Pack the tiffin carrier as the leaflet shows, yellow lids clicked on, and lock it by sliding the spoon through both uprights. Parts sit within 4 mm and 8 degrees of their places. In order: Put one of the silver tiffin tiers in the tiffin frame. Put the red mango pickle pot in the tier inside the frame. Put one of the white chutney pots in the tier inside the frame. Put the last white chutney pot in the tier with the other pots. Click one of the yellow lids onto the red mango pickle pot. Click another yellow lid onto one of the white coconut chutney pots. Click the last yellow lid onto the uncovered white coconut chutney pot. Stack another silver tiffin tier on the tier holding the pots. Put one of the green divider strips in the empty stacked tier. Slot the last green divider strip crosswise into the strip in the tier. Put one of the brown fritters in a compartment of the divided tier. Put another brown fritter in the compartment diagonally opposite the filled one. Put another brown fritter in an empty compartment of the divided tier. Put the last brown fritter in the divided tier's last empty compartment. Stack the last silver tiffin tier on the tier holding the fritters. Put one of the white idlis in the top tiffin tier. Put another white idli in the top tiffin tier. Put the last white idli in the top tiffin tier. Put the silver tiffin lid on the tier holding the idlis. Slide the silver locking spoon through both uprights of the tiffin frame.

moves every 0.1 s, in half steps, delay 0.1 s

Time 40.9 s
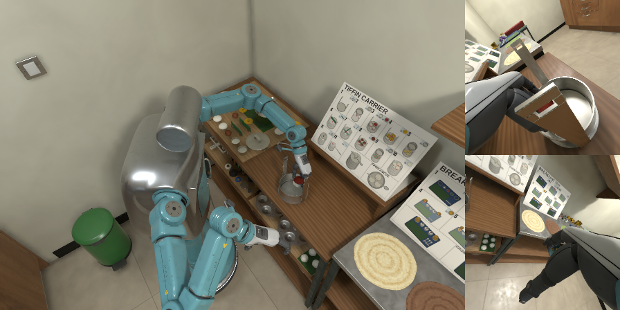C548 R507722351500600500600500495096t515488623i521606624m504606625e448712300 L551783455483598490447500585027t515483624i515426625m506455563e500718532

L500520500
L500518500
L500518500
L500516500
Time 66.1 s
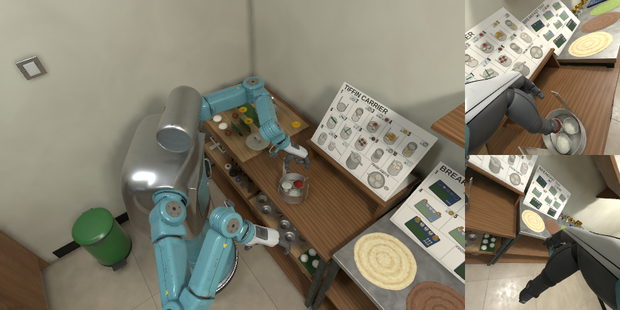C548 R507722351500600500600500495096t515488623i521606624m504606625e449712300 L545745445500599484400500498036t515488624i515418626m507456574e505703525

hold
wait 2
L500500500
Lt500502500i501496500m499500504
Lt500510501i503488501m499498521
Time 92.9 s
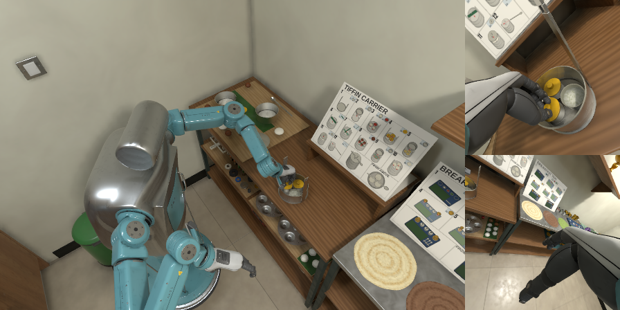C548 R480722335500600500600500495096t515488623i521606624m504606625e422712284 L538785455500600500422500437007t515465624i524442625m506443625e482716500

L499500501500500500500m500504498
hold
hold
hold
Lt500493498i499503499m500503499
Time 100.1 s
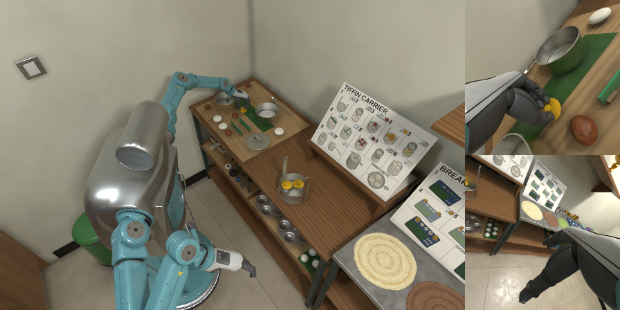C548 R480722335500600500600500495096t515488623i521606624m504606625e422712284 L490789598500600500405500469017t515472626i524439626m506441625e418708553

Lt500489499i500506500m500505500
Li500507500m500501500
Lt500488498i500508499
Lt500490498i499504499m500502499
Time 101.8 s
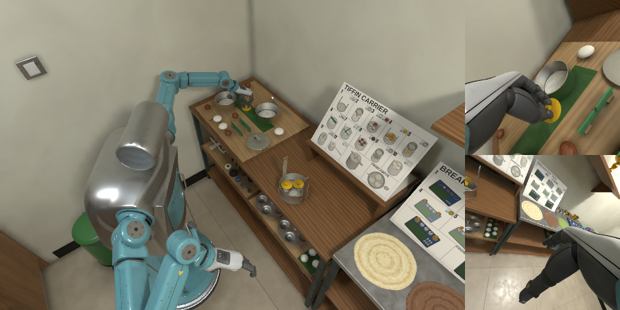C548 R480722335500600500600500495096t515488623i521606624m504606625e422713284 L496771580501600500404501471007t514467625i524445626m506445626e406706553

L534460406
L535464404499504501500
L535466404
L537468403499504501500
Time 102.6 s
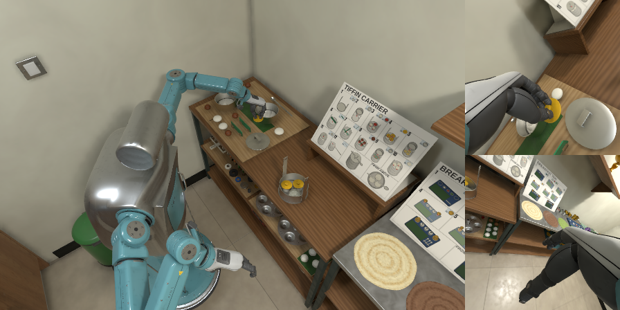C548 R480722335500600500600500495096t515488623i521606624m504606625e422713284 L511756539500600500403500475007t514467625i524445626m506445626e415704553

L534476400500504500500
L536478399500504500500e572490487
L537480400500504500500
L537480400500504500500
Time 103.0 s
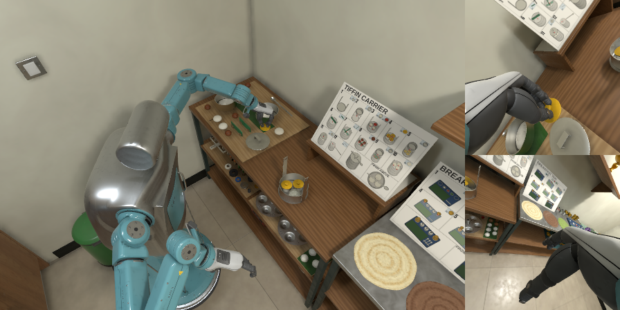C548 R480722335500600500600500495096t515488623i521606624m504606625e422713284 L519751517500600500402500478007t514467625i524445626m506445626e430704550

L534484400499504501500
L536484402500504500500
L537486400500504500500
L537488397500504500500e578482447
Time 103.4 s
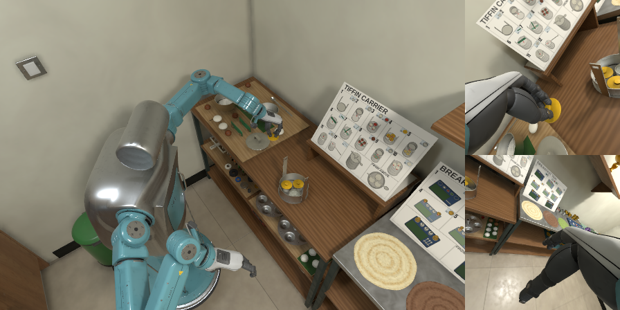C548 R480722335500600500600500495096t515488623i521606624m504606625e422713284 L526747496500600500402500481007t514467625i524445626m506445626e447701543

L536488399500504500500
L536488399499504499500
L536492399499504499500
L536494399
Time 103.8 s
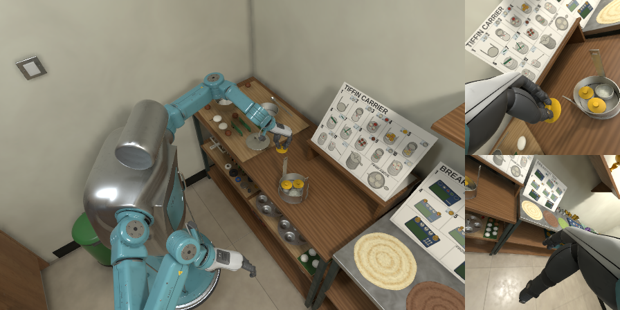C548 R480722335500600500600500495096t515488623i521606624m504606625e422712284 L534745474500600500401500484007t514467625i524445626m506445626e463698531

L536494399500502500500e562488416
L536496402500504500500e555488414
L534498408e545492418
L524500428
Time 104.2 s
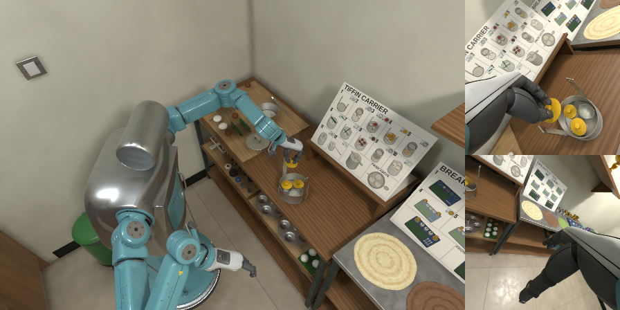C548 R480722335500600500600500495096t515488623i521606624m504606625e422713284 L542744453499600500401499486007t514467625i524445626m506445626e476697513

L517500450
L510500475
L503500492
hold
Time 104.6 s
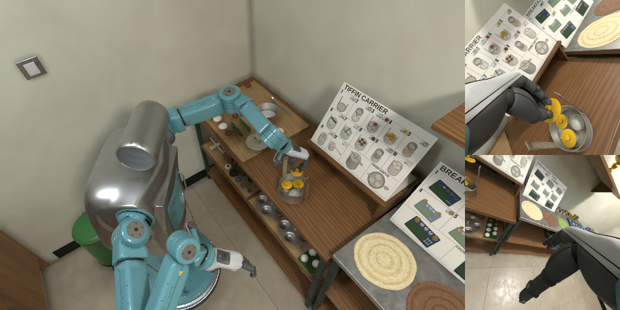C548 R480722335500600500600500495096t515488623i521606624m504606625e422713284 L545744443499600500401499486007t514467625i524445626m506445626e481696502

hold
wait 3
L501500501t502486496m500506497
hold
hold
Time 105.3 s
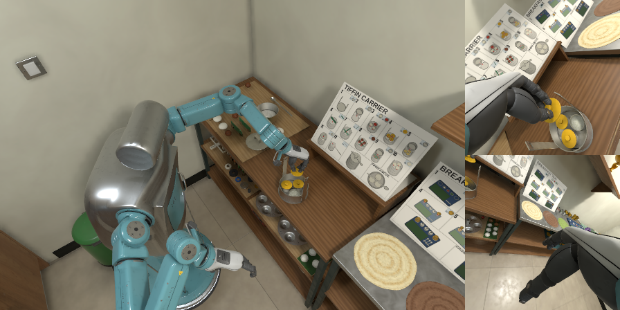C548 R480722335500600500600500495096t515488623i521606624m504606625e422713284 L545744443500600500401500486007t515467625i524445626m507445626e481697503

hold
L501526501
L501552501
L500572503
L500580503
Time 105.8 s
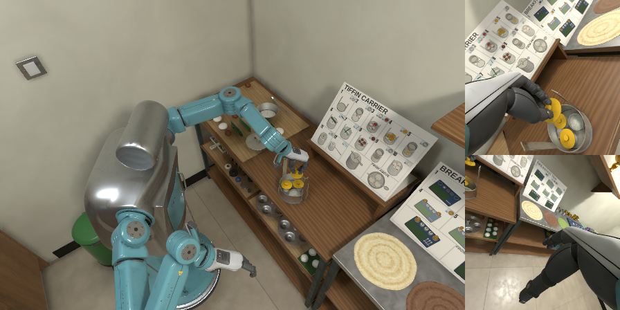C548 R480722335500600500600500495096t515488623i521606624m504606625e422713284 L545749444500600500401500486007t515467626i524445626m507445626e481699503

L500586500501502499500e502538496
L500584500e500536494
L500582500e500538494
L500580500e500540492
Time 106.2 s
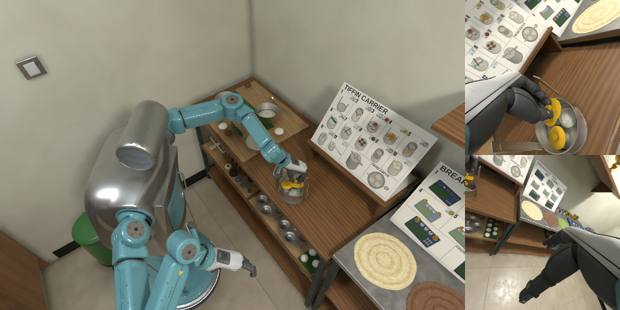C548 R480722335500600500600500495096t515488623i521606624m504606625e422712284 L545766444500600501401500487007t515467626i524445626m507445626e481708502

L500570500e499536490
L500554500e499528493
L500538500e499520496
L500526500e499514496
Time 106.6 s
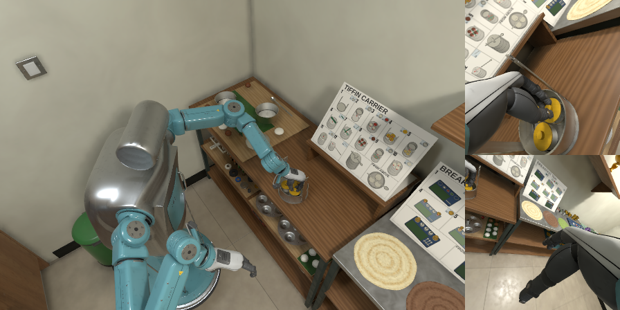C548 R480722335500600500600500495096t515488623i521606624m504606625e422712284 L545781444500600500401500487007t515467626i524445626m507445626e481715500

L500512500
hold
hold
hold
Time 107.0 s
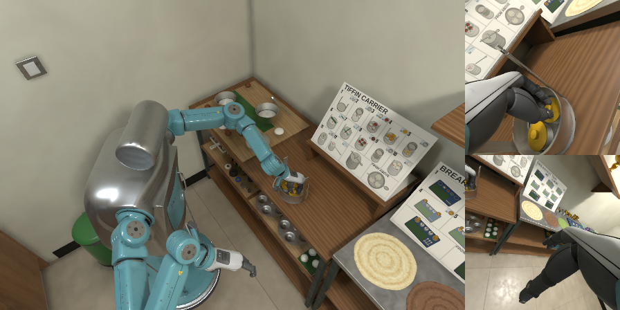C548 R480722335500600500600500495096t515488623i521606624m504606625e422712284 L545784444500600500401500487007t515467626i524445626m507445626e481717500

L500508500
L500514500
L499522501
L497528500
L497530500
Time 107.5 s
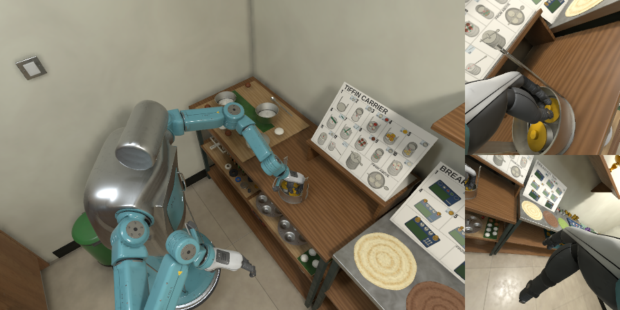C548 R480722335500600500600500495096t515488623i521606624m504606625e422712284 L546785444501600500401501487007t515467626i524445626m507445625e481717500

L497530500
L497532500
L496530501
L496522501
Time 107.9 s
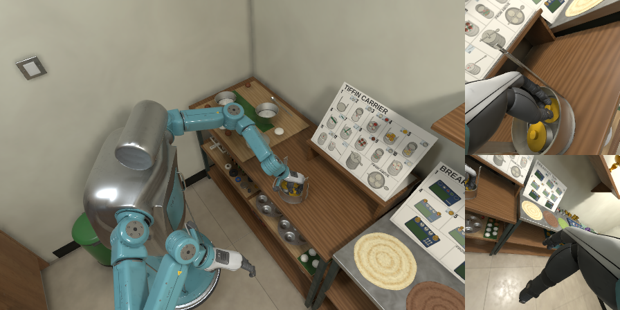C548 R480722335500600500600500495096t515488623i521606624m504606625e422712284 L546785444501600500401501487007t514467625i524445626m507445625e481718500

L499514501
L499508501
L499504501
L500502500
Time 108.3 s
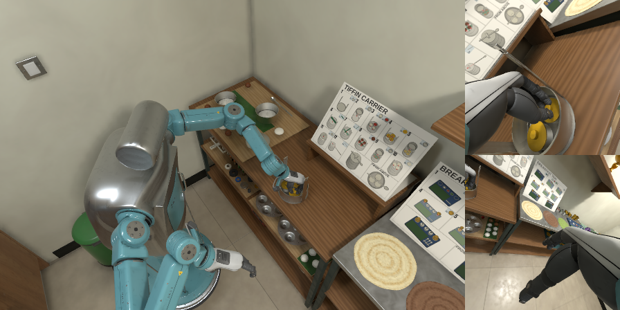C548 R480722335500600500600500495096t515488623i521606624m504606625e422713284 L546785444500600500401500487007t515467625i524445626m507445626e481717500

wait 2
Lt501492498i499503499m500503499
Lt500501500i500501500m500501500
Li500499500m500499500
Lt500502500i500498500m500498500
Lt500502500i500497500m500497500
Lt500503500i500497500m500497500
Lt500507499i500489499m500492499
Lt501509499i500488499m500492499
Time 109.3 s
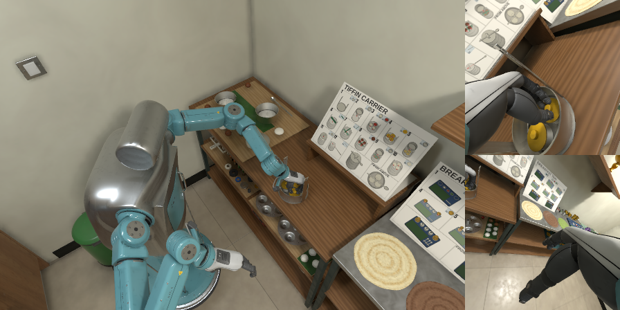C548 R480722335500600500600500495096t515488623i521606624m504606625e422712284 L546785444500600500401500487012t515469625i524442626m507442626e481717500

Li499491499
L500500500t501505499i500499500
L500496500t500499499i500502500
L500490500t500496500
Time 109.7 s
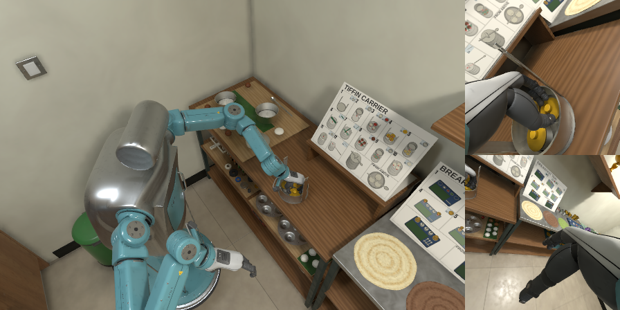C548 R480722335500600500600500495096t515488623i521606624m504606625e422712284 L545785444500600500401500487030t515477624i524431625m507434625e481718500

L500482500
L500474500i500501500
L500456500e502472506
L500434500e502460509
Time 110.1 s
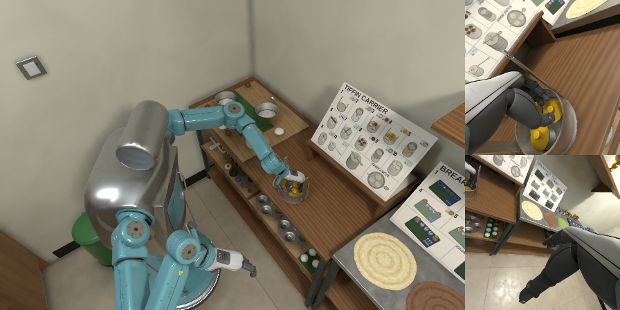C548 R480722335500600500600500495096t515488623i521606624m504606625e422712284 L545781444500600500401500487025t516474624i524433625m507434625e481716501

L500414500e501454510
L500402500e501452507
L500398500e500450506
L500402500e498452504
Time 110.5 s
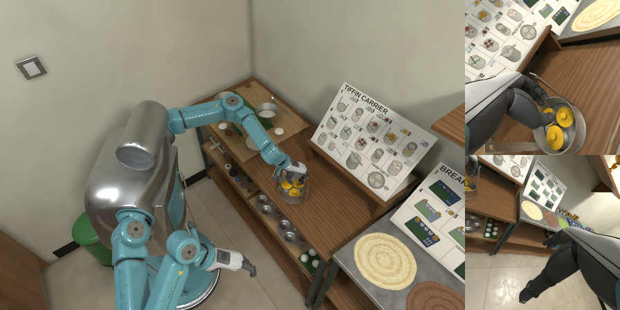C548 R480722335500600500600500495096t515488623i521606624m504606625e422712284 L545764444501600500401501487025t516473624i524434625m507434625e481707503

L500416500e497458503
L500438500
L500462500
hold
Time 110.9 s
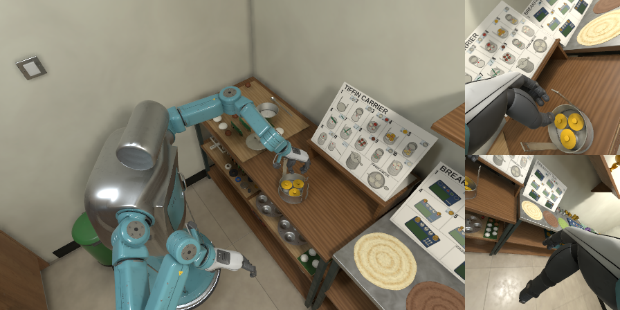C548 R480722335500600500600500495096t515488623i521606624m504606625e422713284 L545746444500600500401500487025t516473624i524434625m507434625e481698503

hold
L500500500
hold
Lt499501501i500496501
Lt499516502i500480500m500489501
Lt499538498i500459494m499468499
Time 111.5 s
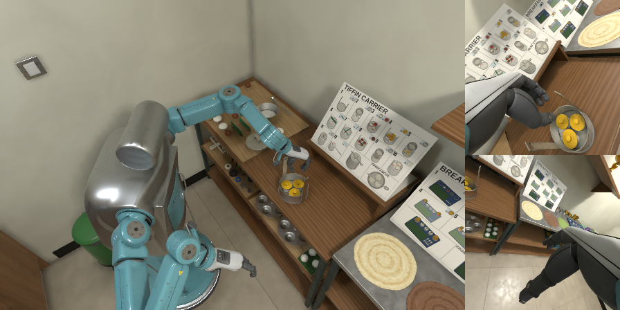C548 R480722335500600500600500495096t515488623i521606624m504606625e422713284 L545744444500600500401500487025t515474624i524433625m507434625e481697503

Lt500553486i498452487m498452491
Lt500545482i497462485m497451484
Lt499526485i497476487
Lt500510492i499488492m499484490
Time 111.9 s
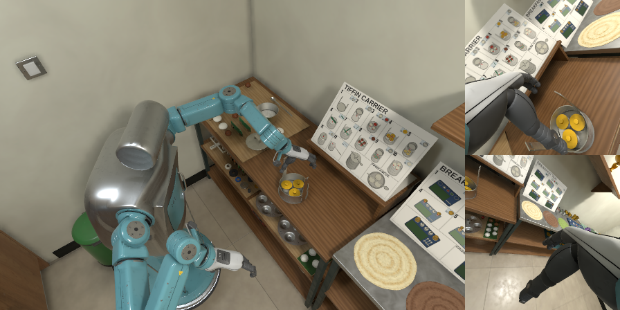C548 R480722335500600500600500495096t515488623i521606624m504606625e422713284 L545744444500600500401500487096t515526616i522382615m505385618e481697503

Lt501504496
hold
L497502511t500499500i500502501m500501501
L485506532500498500500
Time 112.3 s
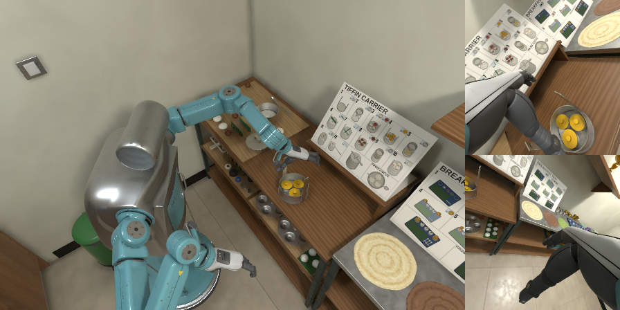C548 R480722335500600500600500495096t515488623i521606624m504606625e422713284 L545745444500600500401500487096t515536607i521370607m504370608e481697503

L471510558
L461514580499496501500
L455516594499494501500e449506588
L453516598e441506587
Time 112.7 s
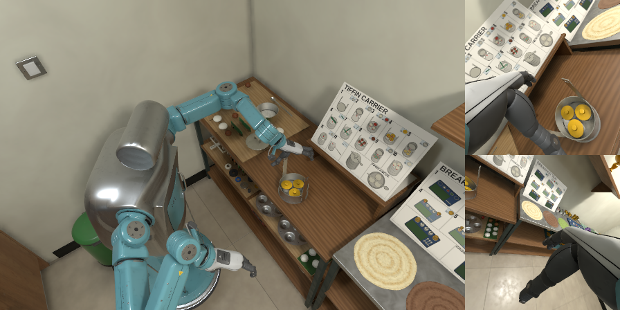C548 R480722335500600500600500495096t515488623i521606624m504606625e422713284 L540746455500600500401500485096t515535608i521372608m504371610e476699514

L452516599500496500500e434506583
L452518599500494500500
L452518599500494503500
L452516599500494503500
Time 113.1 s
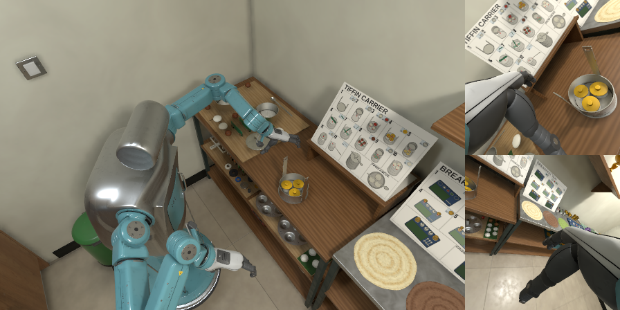C548 R480722335500600500600500495096t515488623i521606624m504606625e422713284 L530750476501600499402501481096t515535608i521372608m504371610e462700532

L452516599499492501500
L452516599500492500500
L452518599501494501500
L452518599499494501500
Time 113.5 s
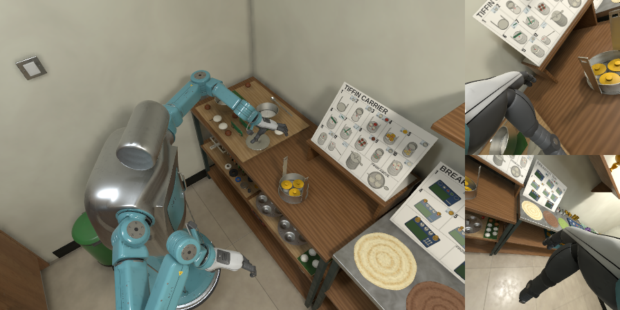C548 R480722335500600500600500495096t515488623i521606624m504606625e422713284 L521753495501600499403500477096t515535608i521372608m504371610e443703545

L452516599499492501500
L452516599500492500500
L453516598500492500500
L453518598500492500500
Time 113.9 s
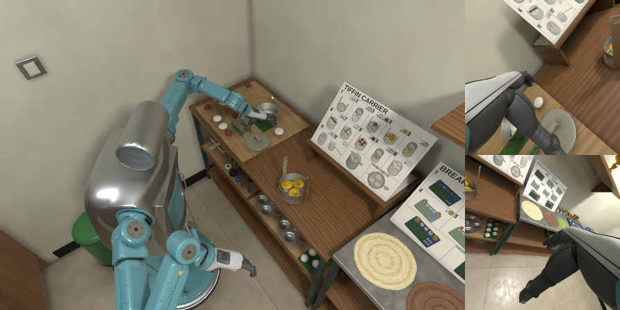C548 R480722335500600500600500495096t515488623i521606624m504606625e422713284 L509757519500600498404500471096t515535608i521372608m504371610e423705552

L453518601499494501500e419506505
L453516601499494501500e422508500
L452516599500492500500
L450518598500492500500
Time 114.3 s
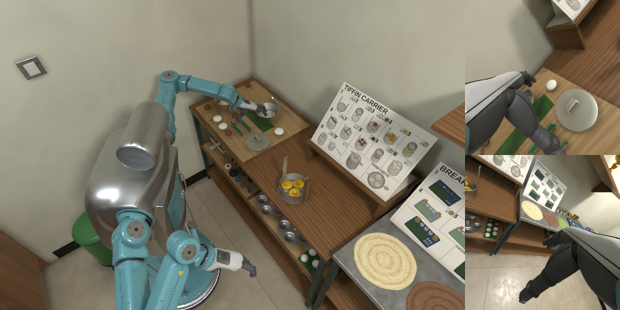C548 R480722335500600500600500495096t515488623i521606624m504606625e422713284 L499761540500600498406499467096t515535608i521372608m504371610e405706553

L452518599500492500500
L453516601500494500500
L452516599500494500500e466506492
L452516599500494500500e472506493
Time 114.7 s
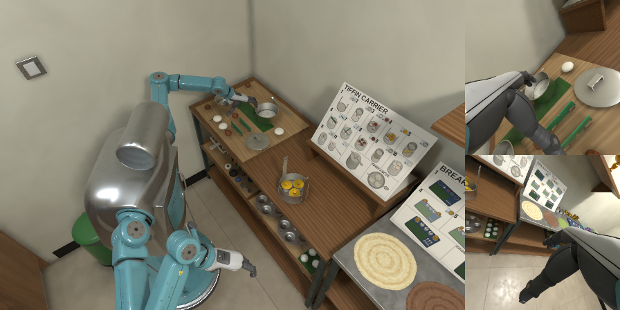C548 R480722335500600500600500495096t515488623i521606624m504606625e422713284 L489764562500600497408499462096t515535608i521372608m504371610e394705551

L452516599500492500500e482506495
Re499498499 L452516599500492500500e489506499
L453516598500494500500e496510498
L452518599500496500500
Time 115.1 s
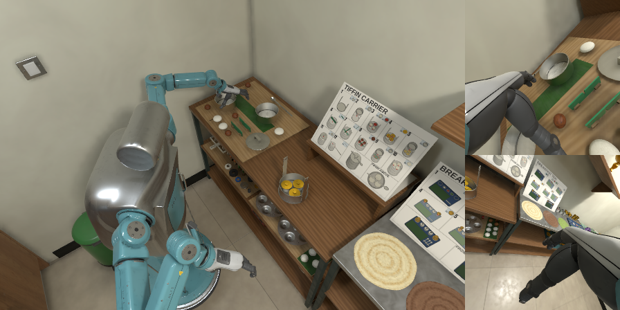C548 R480722335500600500600500495096t515488623i521606624m504606625e422713284 L478768583501600497410499457096t515535608i521372608m504371610e389707550

L453518598500496500500
L455516594500496500500
L460514581501496501500
L468510563
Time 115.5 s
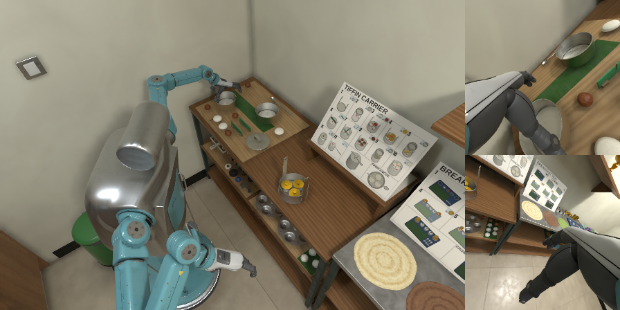C548 R480722335500600500600500495096t515488623i521606624m504606625e422713284 L468771604501600496411499454096t515535608i521372608m504371610e392709551

L481506539503498500500
L493502517
hold
L500500500500500500500
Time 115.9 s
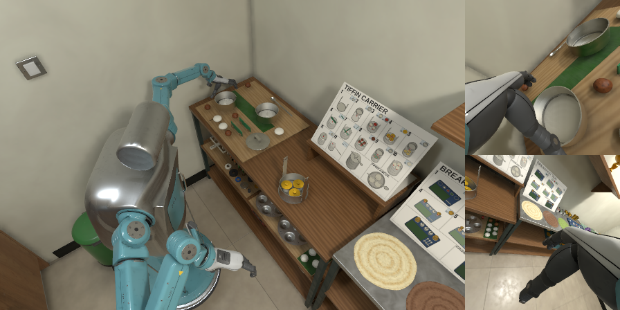C548 R480722335500600500600500495096t515488623i521606624m504606625e422713284 L464773613501600497412499453096t515535608i521372608m504371610e396711551

hold
hold
L504518502
L508536506
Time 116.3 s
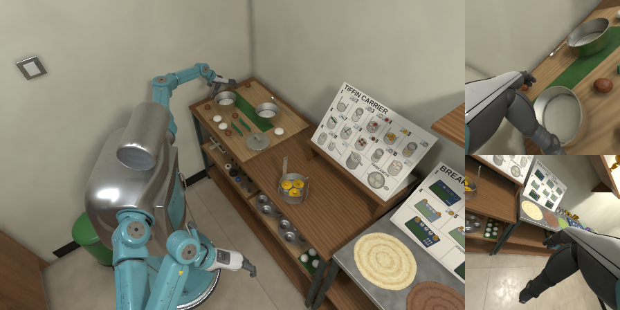C548 R480722335500600500600500495096t515488623i521606624m504606625e422713284 L464773613501600496412499453096t515535608i521372608m504371610e396711551

L507540507
L504536504
L500530500
L500524500
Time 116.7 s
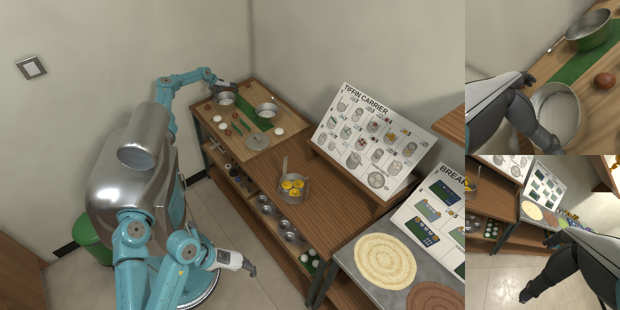C548 R480722335500600500600500495096t515488623i521606624m504606625e422713284 L465781614501600496412499453096t515535608i521372608m504371610e400713552

L500514500
hold
hold
Lt500498502i500501501m500503502
Lt500492507i500507506m500509507
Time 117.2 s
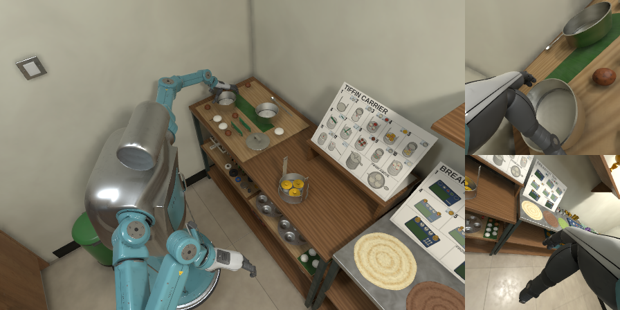C548 R480722335500600500600500495096t515488623i521606624m504606625e422713284 L465784614501600497412499453096t515535608i521372608m504371610e401714552

Lt500489509i500510509m500512509
Lt500490508i500511509m500512509
L500502500t501500501i500512508m500512508
Lt501502497i500504501m500500499
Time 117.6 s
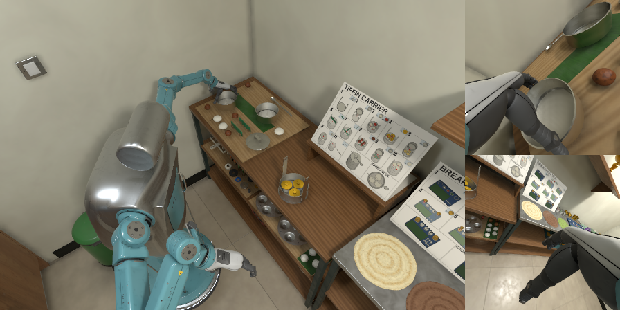C548 R480722335500600500600500495096t515488623i521606624m504606625e422713284 L465783614501600497412499453096t515527615i521380616m504382618e401714552

Lt500492503i500508502m500501498
Lt500479509i499511503m500502498
L500500500t500478509i499513504m500507501
L500490500t500479509i499518507m500511504
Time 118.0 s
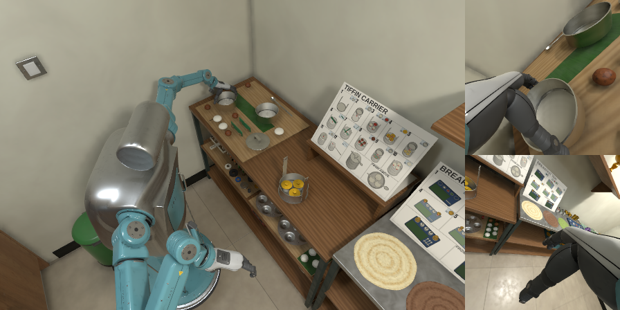C548 R480722335500600500600500495096t515488623i521606624m504606625e422713284 L465784614501600497412499453096t516526615i521384617m504384618e401714552

L503478497t500475508m500511504
L510458481
L519442461
L529438439500502500500
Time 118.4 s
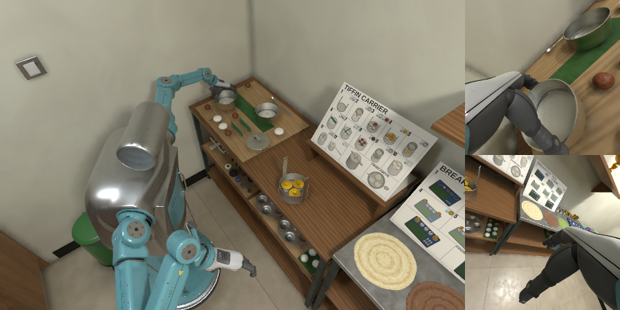C548 R480722335500600500600500495096t515488623i521606624m504606625e422713284 L466779612501600496412499453096t515525616i521384618m504385620e399712552

L540442422e461482492
L545450412
L547456408
L545462406500502500500
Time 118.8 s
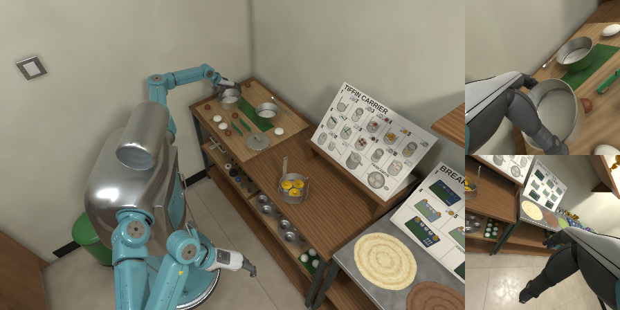C548 R480722335500600500600500495096t515488623i521606624m504606625e422712284 L473767597501600497411500454096t516524617i521383618m504385620e391707550

L547464405t498477507m501512502
L548466404497502500500
L548468404497502500500e521500505
L548470404e524504506
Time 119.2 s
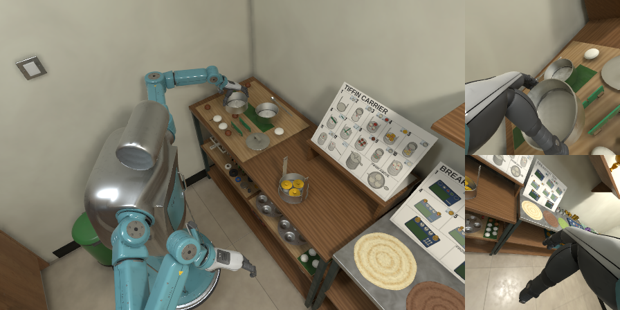C548 R480722335500600500600500495096t515488623i521606624m504606625e422712284 L483759577501600497411499455096t515524617i521383618m504385620e391704550

L547470405499502499500
L548472404500504500500
L548472404
L548474404
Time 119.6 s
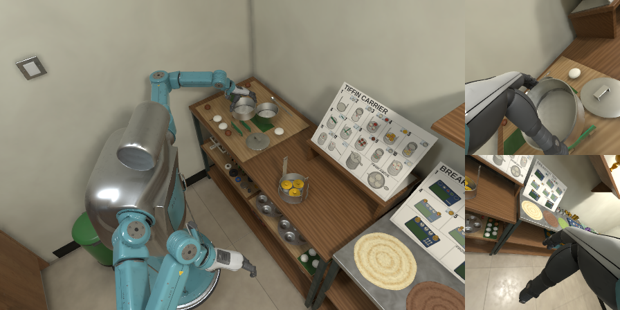C548 R480722335500600500600500495096t515488623i521606624m504606625e422713284 L493753556501600497410500456096t515524617i522383618m504385620e398704552

L548474404497502500500
L548474404497504500500
L548474404500504500500
L547476402
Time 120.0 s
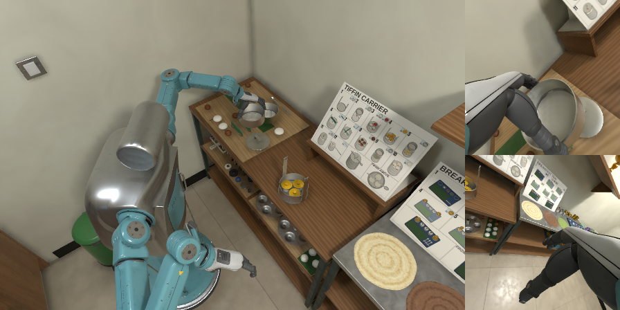C548 R480722335500600500600500495096t515488623i521606624m504606625e422713284 L504748535501600496409499458096t515524617i522383618m504385620e412704553

L548476404500502500500
L550478402e596490479
L550478402500504500500
L547478402i499517506m501513503
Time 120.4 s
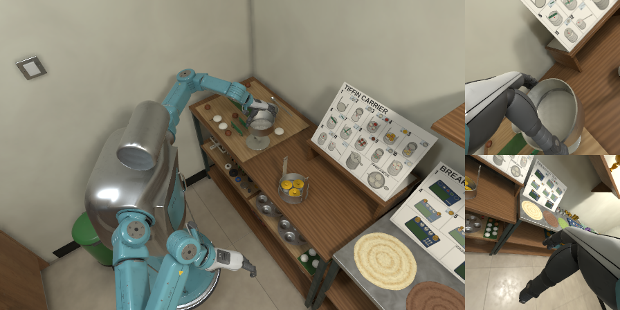C548 R480722335500600500600500495096t515488623i521606624m504606625e422713284 L514743514500600496409499459096t515524617i522383618m504385620e432703550

L547480402
L550480402499502499500
L548482401
L547482402e582482433
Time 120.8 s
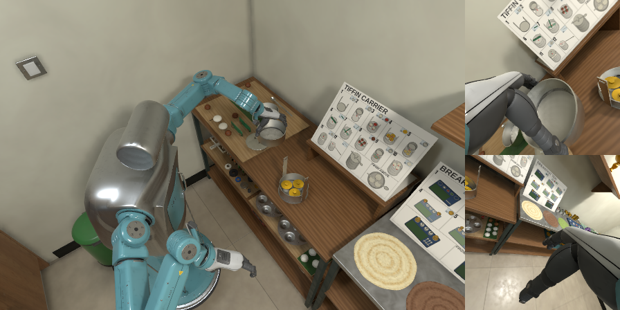C548 R480722335500600500600500495096t515488623i521606624m504606625e422712284 L524738494501600496408499460096t515524617i522383618m504385620e452701540

L547482402500502500500e575482428
L550484402e570486422
L548488401499502499500e564488416
L548494404500502497500e554492417
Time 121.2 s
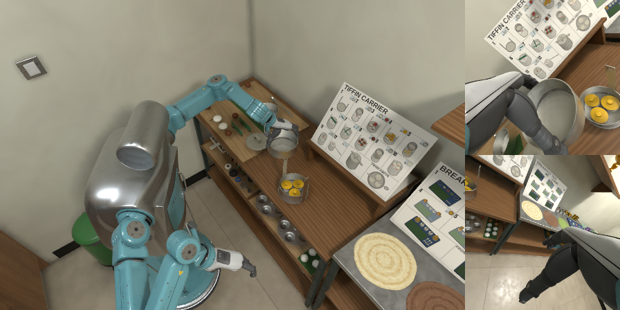C548 R480722335500600500600500495096t515488623i521606624m504606625e422712284 L534735472500600496408499461096t515524617i522383618m504385620e469698524

L544498410e548494415
L532508431500502500500e532498434
L521514457
L510512481
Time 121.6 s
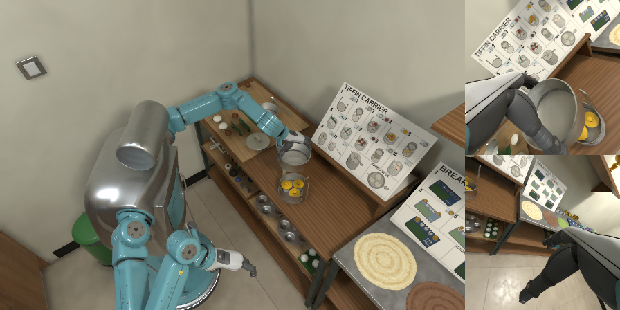C548 R480722335500600500600500495096t515488623i521606624m504606625e422712284 L543735454500600497407499462096t515524617i522383618m504385620e479696507

Lt500478507i498516506
L500500500
hold
L500502500
